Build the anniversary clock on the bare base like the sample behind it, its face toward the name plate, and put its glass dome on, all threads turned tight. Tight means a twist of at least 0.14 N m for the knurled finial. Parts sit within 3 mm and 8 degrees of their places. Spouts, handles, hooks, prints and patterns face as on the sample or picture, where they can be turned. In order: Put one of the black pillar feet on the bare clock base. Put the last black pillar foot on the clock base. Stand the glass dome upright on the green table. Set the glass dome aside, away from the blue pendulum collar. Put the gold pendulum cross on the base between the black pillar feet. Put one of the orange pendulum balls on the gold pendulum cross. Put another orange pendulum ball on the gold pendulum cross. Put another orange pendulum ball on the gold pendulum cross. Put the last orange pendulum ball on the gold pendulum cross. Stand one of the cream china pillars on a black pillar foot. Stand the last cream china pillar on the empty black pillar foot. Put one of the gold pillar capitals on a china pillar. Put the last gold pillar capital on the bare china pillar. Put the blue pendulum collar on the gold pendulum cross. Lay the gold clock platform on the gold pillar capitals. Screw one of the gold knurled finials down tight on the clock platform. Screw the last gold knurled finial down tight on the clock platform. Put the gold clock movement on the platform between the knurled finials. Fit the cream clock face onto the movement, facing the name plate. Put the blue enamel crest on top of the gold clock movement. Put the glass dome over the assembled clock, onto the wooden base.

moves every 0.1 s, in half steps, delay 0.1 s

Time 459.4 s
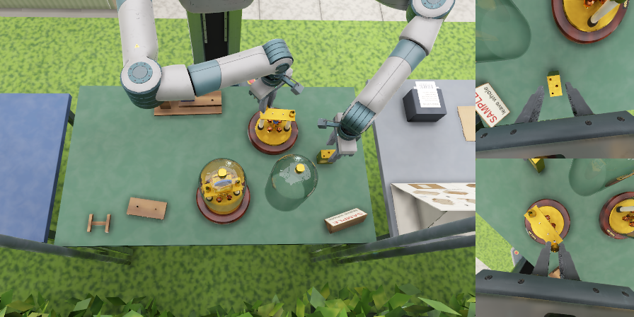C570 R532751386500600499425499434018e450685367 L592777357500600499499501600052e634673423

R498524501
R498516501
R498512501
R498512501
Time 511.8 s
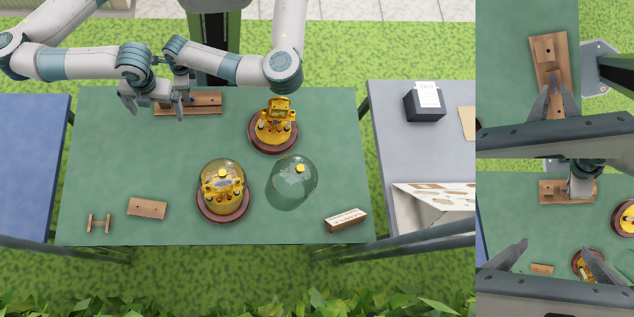C570 R449733369501600501599499488128e368684386 L463783414500600500495500600026e539693383

L500522502e500518502
hold
L501502502
hold
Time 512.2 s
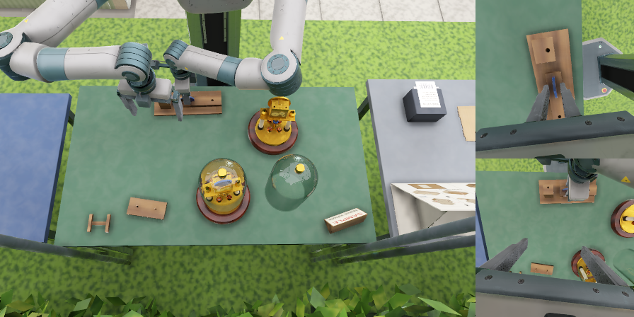C570 R449733369501600501599499488128e368684386 L463788414500600500495500600026e538695384

L501498502500500500474
L501498502
hold
hold
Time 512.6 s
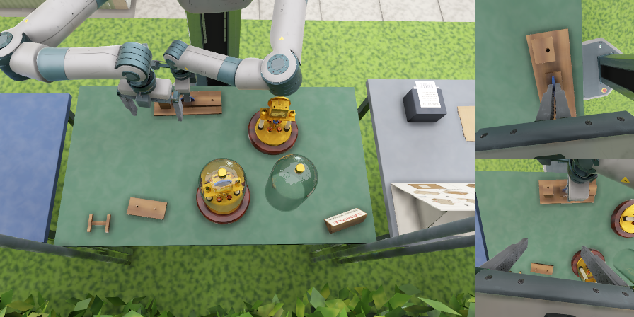C570 R449733369501600501599499488128e368684386 L463788414500600500495500600005e538695384

L501496502
L501484502
L501468502
L506438501
L511410499
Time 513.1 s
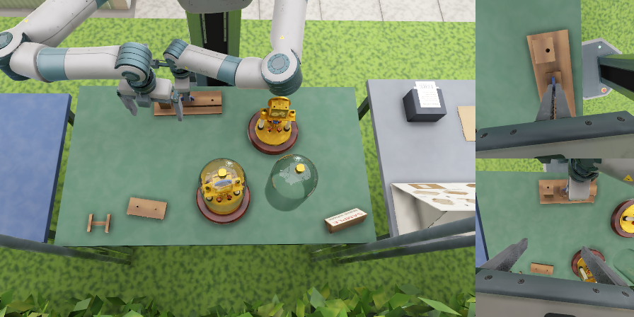C570 R449733369501600501599499488128e368684386 L463786414500600500495500600005e538694383

L525390490498502500500
L542388482
L561396470500504498500
L577406464
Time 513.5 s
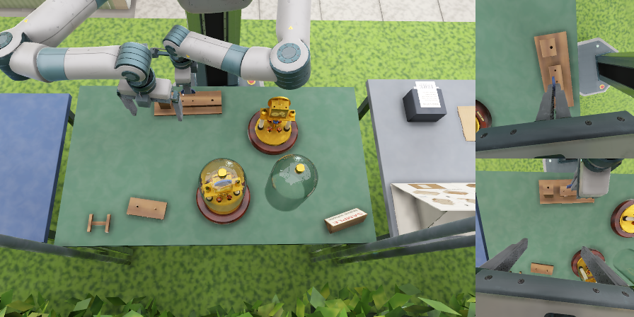C570 R449733369501600501599499488128e368684386 L466769412500600499496501600005e543682383

L591420457500504498500
L598432455500504500500
L603442452500504500500
L606448451500504500500
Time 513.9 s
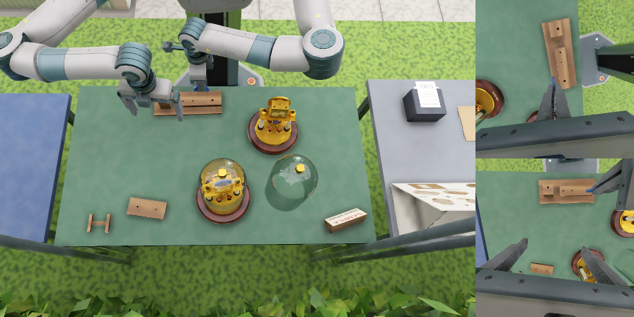C570 R449733369501600501599499488128e368684386 L481754405500600500498500600005e562672384

L608452451500504498500e620468533
L608452451500504498500e614466540
L609450454499504498500e610470545
L610450456498504500500e611478551
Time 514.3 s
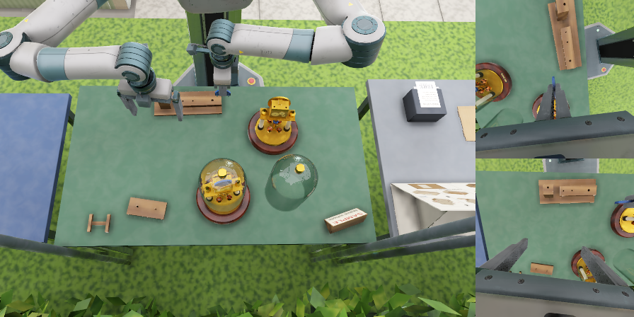C570 R449733369501600501599499488128e368684387 L500745396500600500500500600005e583666389

L611450460500504500500
L613452463500504500500
L609454470500504498500
L603458477
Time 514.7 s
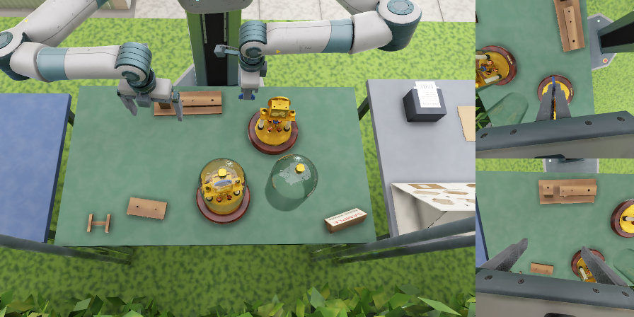C570 R449733369501600501599499488128e368684387 L519736388500600500503500600005e603662399

L595466485
L587476489498502500500
L574496494
L557514496
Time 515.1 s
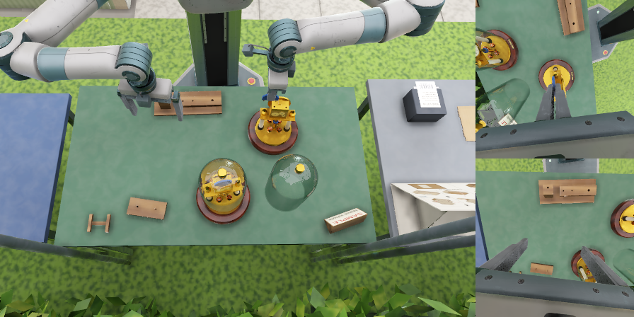C570 R449733369501600501599499488128e368684387 L538730384500600500505500600005e620662411

L533522498e521514516
L515518498500500498500
L504510501
hold
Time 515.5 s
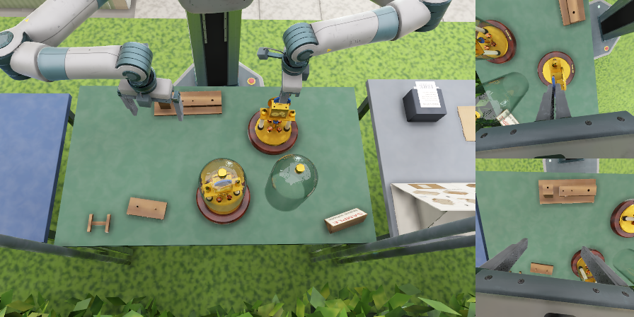C570 R449733369501600501599499488128e368684387 L544733383500600500505500600005e623664414

hold
hold
hold
hold
L498498501
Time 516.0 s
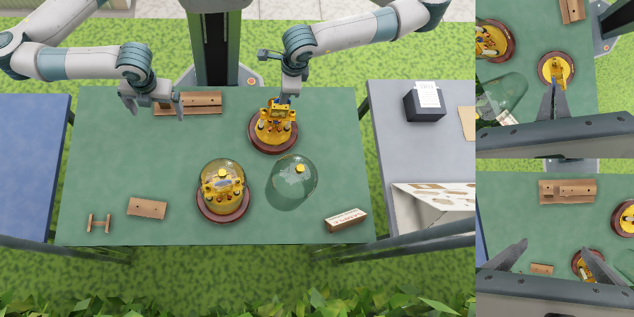C570 R449733369501600501599499488128e368684387 L544734383501600500505500600005e623664414

hold
hold
hold
hold
L500510502
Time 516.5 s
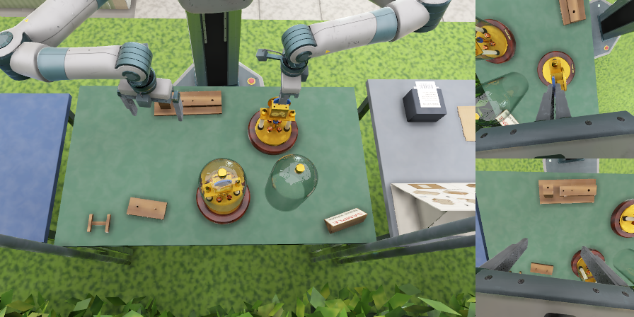C570 R449733369501600501599499488128e368684387 L544734383501600500505500600005e623664413

L500520502
L500524502
L501520502
L501516502
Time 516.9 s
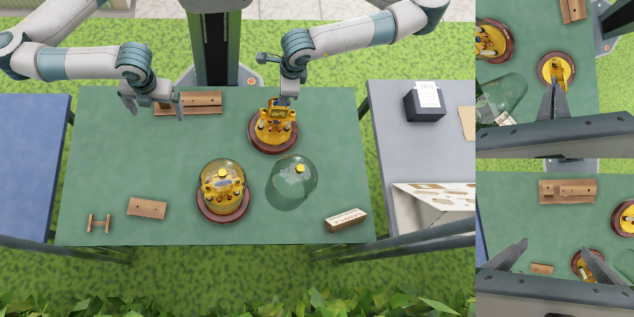C570 R449733369501600501599499488128e368684387 L544737383501600500505500600005e623666413

L501514502
L501510502
L501508502
hold
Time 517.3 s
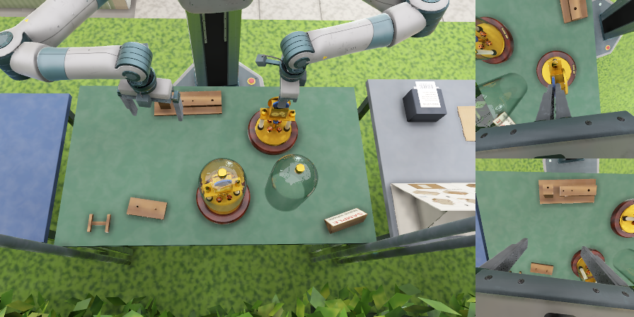C570 R449733369501600501599499488128e368684387 L544740383501600500505500600005e623667413

L500502502
hold
hold
L500500502500500500510
L500500502500500500509
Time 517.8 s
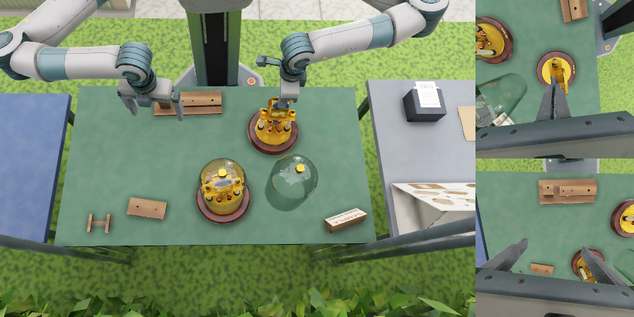C570 R449733369501600501599499488128e368684387 L544740383501600500505500600009e623668413

hold
hold
L501492504
L499478504
L500454502
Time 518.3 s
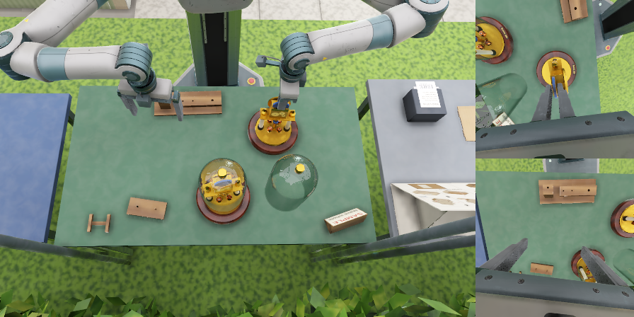C570 R449733369501600501599499488128e368684387 L544740383501600500505500600014e623668413

L500426500
L500406494e490448506
L496394483e486440505
L493408461500500500531
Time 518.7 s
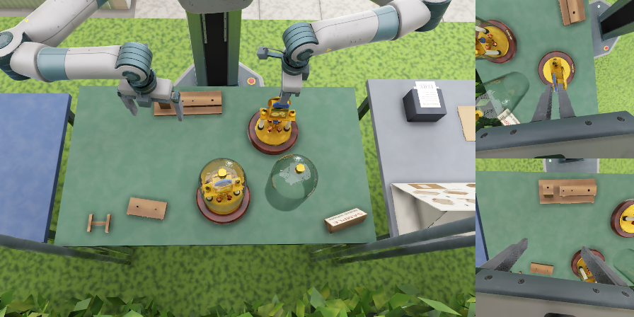C570 R449733369501600501599499488128e368684387 L544729383500600500505500600014e623662414

L488434433
L491466407
L500492388
L512506381e460514463
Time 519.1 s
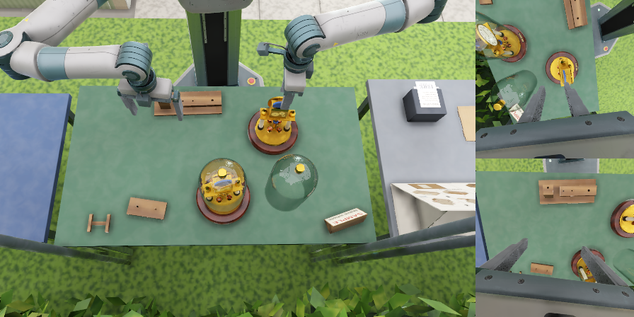C570 R449733369501600501599499488128e368684387 L543716372500600500505500600045e618655411

L523512380e461516465
L531512386e463516468
L533512395e464518470
L534512401
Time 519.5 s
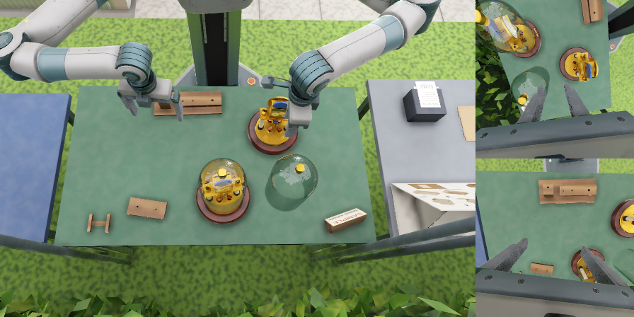C570 R449733369501600501599499488128e368684387 L545718351500600501505499600045e611658405

L533514405
L530518415
L527522428
L519520449
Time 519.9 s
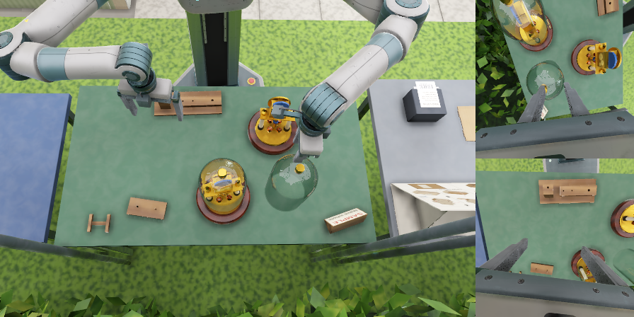C570 R449733369501600501599499488128e368684387 L551720334500600501505499600045e604661400

L511518472
L507512489498502500500
L505506497
hold
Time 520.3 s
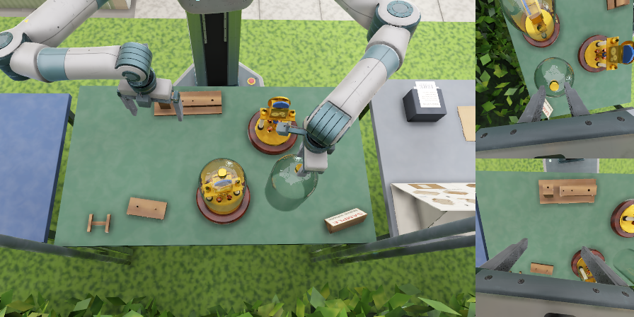C570 R449733369501600501599499488128e368684387 L553724327500600500505500600045e601664397

hold
hold
L501508502
L501520502
L501532502e500518498
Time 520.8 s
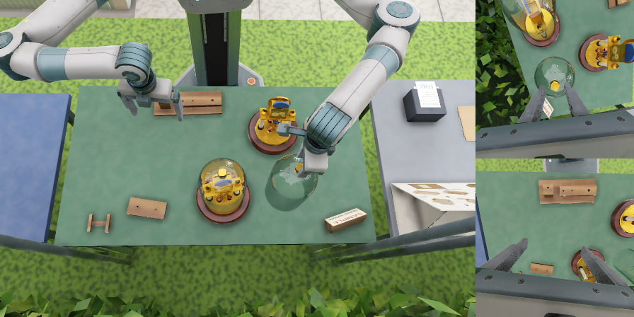C570 R449733369501600501599499488128e368684387 L553724326500600500506500600045e601664397

L501538502e500518498
L501532502
L501520502
L500508502
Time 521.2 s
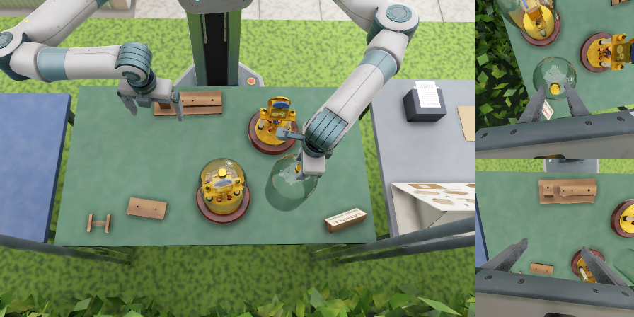C570 R449733369501600501599499488128e368684387 L554731326500600500506500600045e602667397

hold
hold
L501498502500500502460
L501498502500500502460
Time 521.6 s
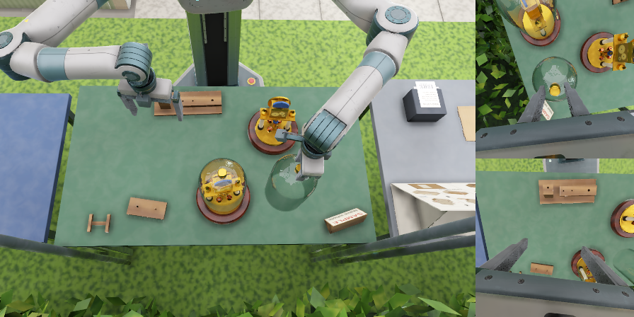C570 R449733369501600501599499488128e368684387 L554732326500600500506500600045e602667397

L501498502500500500472
hold
L501496502
L501484502
